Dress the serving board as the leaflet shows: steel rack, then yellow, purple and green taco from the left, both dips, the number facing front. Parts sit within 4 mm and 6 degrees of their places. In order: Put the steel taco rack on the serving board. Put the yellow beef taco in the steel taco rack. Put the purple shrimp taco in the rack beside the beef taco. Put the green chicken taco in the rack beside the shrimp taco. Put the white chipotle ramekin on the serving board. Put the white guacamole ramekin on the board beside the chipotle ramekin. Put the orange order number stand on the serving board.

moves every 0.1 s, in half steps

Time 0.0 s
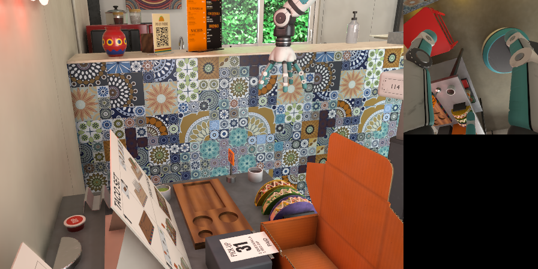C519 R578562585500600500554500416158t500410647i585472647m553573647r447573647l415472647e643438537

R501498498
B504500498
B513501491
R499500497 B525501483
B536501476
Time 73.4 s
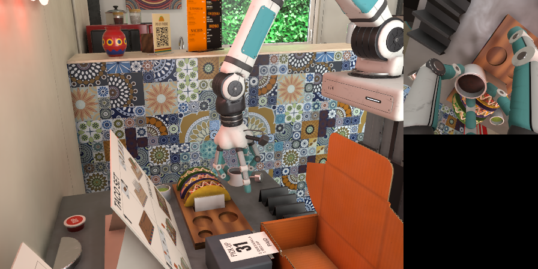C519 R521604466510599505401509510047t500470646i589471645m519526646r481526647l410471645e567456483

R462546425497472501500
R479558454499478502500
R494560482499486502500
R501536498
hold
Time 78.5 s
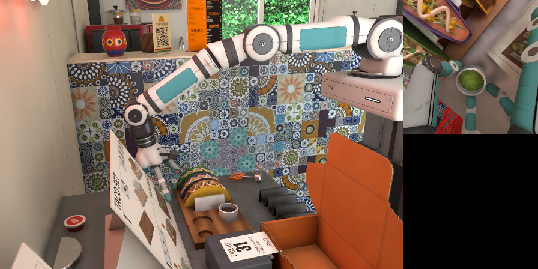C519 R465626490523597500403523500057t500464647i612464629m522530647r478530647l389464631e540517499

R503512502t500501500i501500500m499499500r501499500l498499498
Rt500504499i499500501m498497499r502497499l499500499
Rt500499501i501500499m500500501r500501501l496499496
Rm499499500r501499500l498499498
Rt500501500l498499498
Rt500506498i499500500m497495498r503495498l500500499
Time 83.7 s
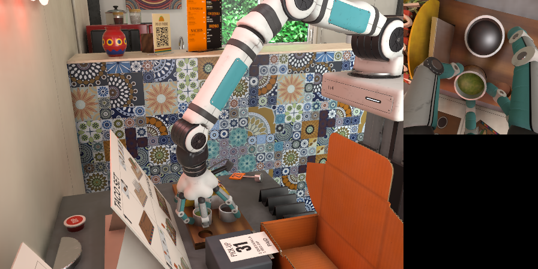C519 R497625450510597521457523412050t500467646i589471645m519527646r480527646l405469643e553489468

Rm500501500r500501500
Rm501501500r500501500
Rt500500499i502500499m501501500r499501500l498499499
R500488500t500497500i504499498m502503500r498503500l496498497
R498470496
R499442494i522493485m498496500r502497500l483494486
R503416499497500501500m495493500r505493500l484495487
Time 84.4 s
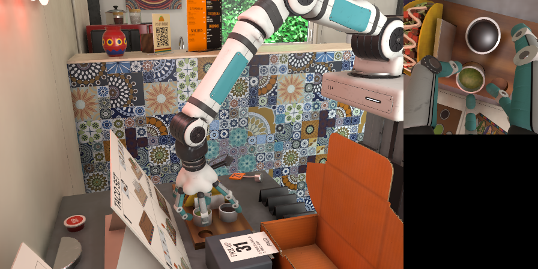C519 R497619449510597521457523412056t500464646i598469640m521529647r479529646l400467639e555485469

R513406520493500503500m493490500r507491500
R530416550493502503500t500499500m493490500r507491500
R543442574493502503500t500502500m499499499r500499499
R553468589492502502500t500508498i497500502m498497497r502498498l502501502
R557488594492502502500t500502500i500499500m498497500r501498500l499500500
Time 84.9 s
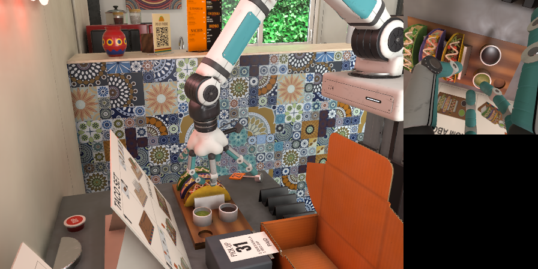C519 R503602460507599515456517412041t500465646i612464629m514520646r485521646l388464629e563462479

R558502595494502501500t500502501m498498501
R557510597496500502500t500504501m499498501r501498501
R557514597493500503500t500509500m499498500r502497500
R557516597493502503500t500510500
R557518597493502503500t500501499m498497499r502498499l501500501
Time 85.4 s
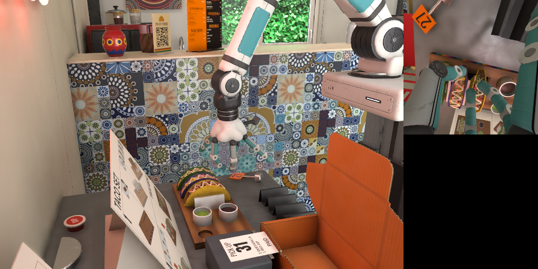C519 R520604488504600508454509411028t500476646i613463629m512516646r487517646l387464629e567453494

R557518594495502504500t500504497i498501502m496495497r505494497l503501503
R558518595495502504500t500502500i500501500m500500501r500500501l500499500
R557520594493502503500t500501501m501502501r499501501l499500499
R557524594493502503500t500501502
R549528580496500502500t500499500m500500499r500499500l499500499
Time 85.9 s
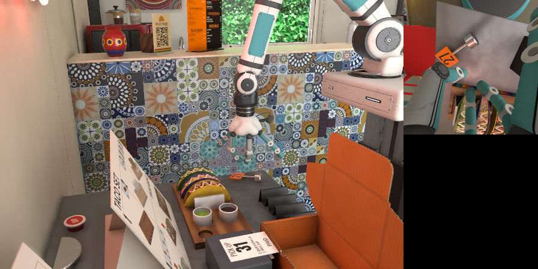C519 R535610513501600501453502412025t500478646i612464630m511516646r488516646l388464630e568451510

R535536557497500501500t500504498i497500502m497496498r503496498l501500501
R519532530499500502500t500502500i500499500m501501500r500501500l499499498
R507516511t500503499i500499500m499499499r501499499l499499499
R503502502t500505498i496502504m498497498r503497498l501500501
Rt500508496i494502505m495493497r505493497l504502504
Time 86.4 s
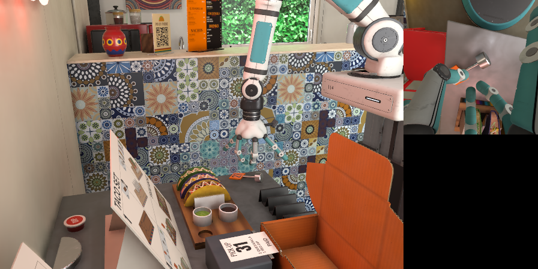C519 R539616521500600500453500412018t500482644i611464631m510513645r490514645l390464632e565455517

Ri494502505r504494497l507502506
Rt500495504i504499496m504505503r496505503l496499497
R501498503l495498496
Rt500494503m504506503l496499496 B500501500
R500498504l497499497 B499502500
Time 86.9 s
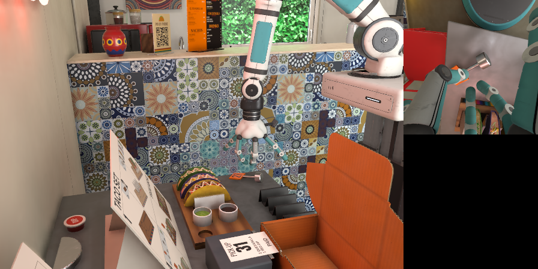C519 R539616521500600500453500412022t500480647i612464630m511515646r489515646l390464632e565455517

R500498504 B499503500
R499498506 B499504500
R497500508 B499504500
R496500510 B499504500
R496498510 B499505500
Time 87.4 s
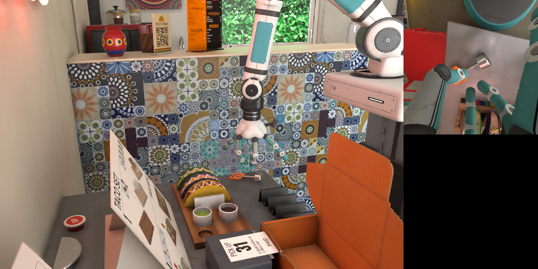C519 R539616521500600500453500412023t500480646i612464629m512516646r488516647l388463630e566455516

R495498511 B498506500
R495498511 B498507500
R494498513 B498507500
R492498514 B498508500
R493500515 B497508500
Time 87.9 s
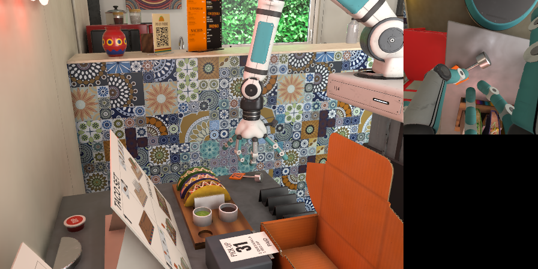C519 R539616521500600500453500412023t500480646i612464629m512516646r488516647l388463629e568456515

R492500516 B497509500
R491498518 B497509500
R491498518 B497510500
R491498518 B497510500
R490498520 B497511500
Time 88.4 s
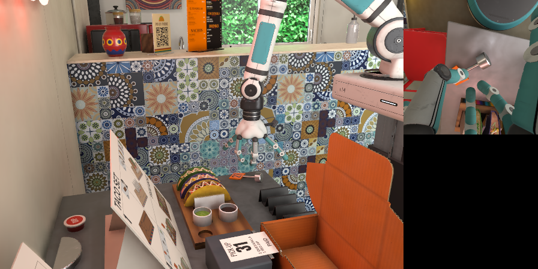C519 R539616521500600500453500412023t500480646i612464629m512516646r488516647l388463629e571457513

R489498521 B497512500
R489498521 B496512500
R489498521 B496512500
R488500523 B496513500
R488500523 B496514500
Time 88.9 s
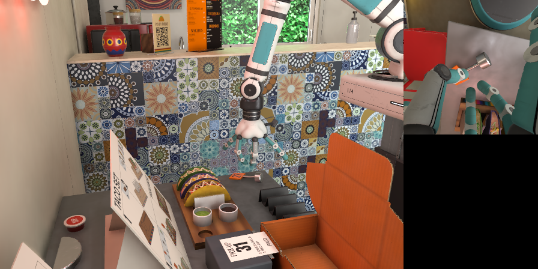C519 R539616521500600500453500412023t500480646i612464629m512516646r488516647l388463629e574458511

R487498525 B496514500
R489498526 B496514500
R486498527 B496514500
R486498527 B496515500
R486498527 B496515500
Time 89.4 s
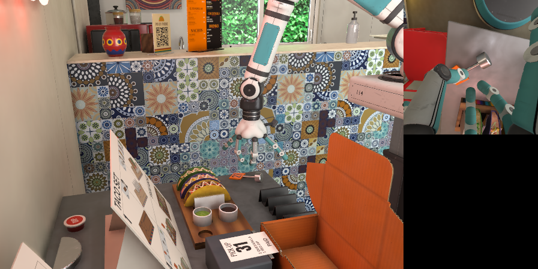C519 R539616521500600500453500412023t500480646i612464629m512516646r488516647l388463629e577460508

R486498527 B495515500
R485498528 B495516500
R486498529 B495516500
R485498528 B495516500
R484500530 B495516500
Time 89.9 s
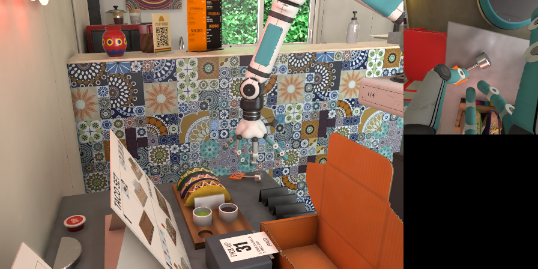C519 R539616521500600500453500412023t500480646i612464629m512516646r488516647l388463629e582462504

R484498530 B495517500
R485498528 B495517500
R485498528 B495517500
R484498530 B495517500
R483498532 B495517500
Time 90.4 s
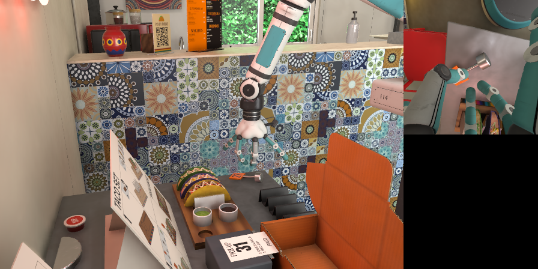C519 R539616521500600500453500412024t500480646i612464629m512516646r488516647l388463629e586465500

R484498530 B495517500
R484498530 B495517500
R484498530 B495517500
R484498530 B495517500
R484498530 B495517500
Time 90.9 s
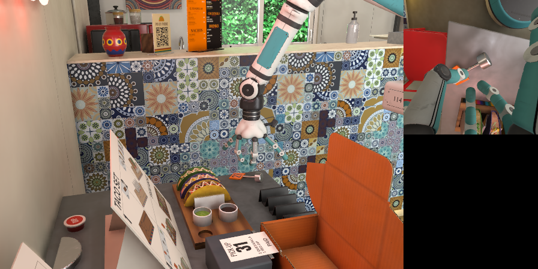C519 R539616521500600500453500412024t500480646i612464629m512516646r488516647l388463629e590469495

R484498530 B495517500
R484498530 B495517500
R485498528 B495517500
R485498528 B495517500
R485498528 B495516500
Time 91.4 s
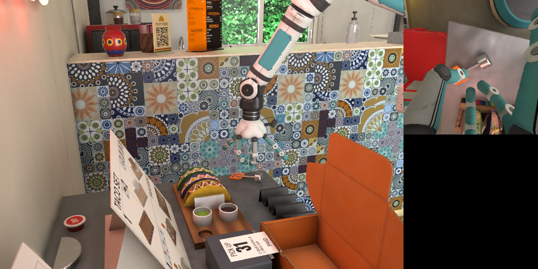C519 R539616521500600500453500412024t500480646i612464629m512516646r488516647l388463629e594473490

R486498527 B495516500
R485498528 B496516500
R486498527 B496516500
R486498527 B495516500
R486496527 B495515500
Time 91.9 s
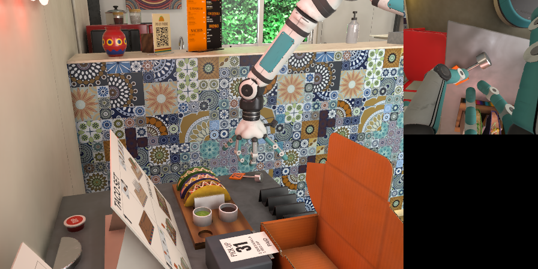C519 R539616521500600500453500412024t500480646i612464629m512516646r488516647l388463629e598478486

R489496526 B496515500
R487498525 B496514500
R485498524 B496514500
R488498523 B496514500
R489498521 B496513500
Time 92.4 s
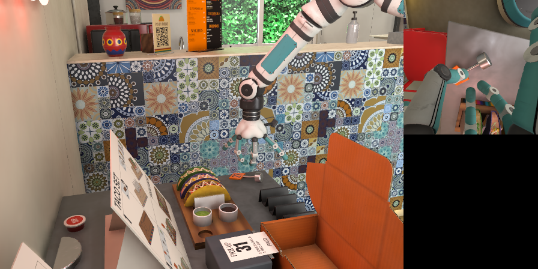C519 R539616521500600500453500412024t500480646i612464629m512516646r488516647l388463629e601482482

R489498521 B496513500
R489498521 B496512500
R490498520 B496512500
R490498520 B497511500
R491498518 B497511500
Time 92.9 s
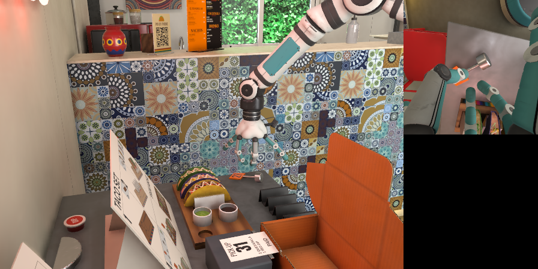C519 R540616521500600500453500412024t500480646i612464629m512516646r488516647l388463629e604487478

R489496517 B497511500
R493498515 B497510500
R493498515 B497509500
R490496515 B497509500
R493498515 B498508500
